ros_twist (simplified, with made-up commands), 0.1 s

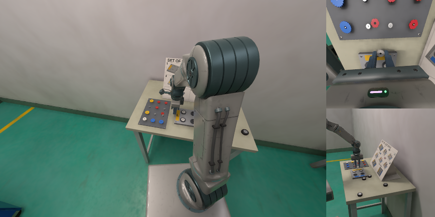R 467 52 41, 0 0 -100, 98 -18 0, 22. Base. Camera 2 147 582, 67 -3 -74, -4 -100 0

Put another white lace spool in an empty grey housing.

twist: {linear: {x: -0.002, y: -0.043, z: 0.039}, angular: {x: 0.00, y: -0.01, z: 0.61}}
gripper: {position: 0.018}
cmd_vel: {linear: {x: 0.000, y: 0.000}, angular: {z: 0.00}}
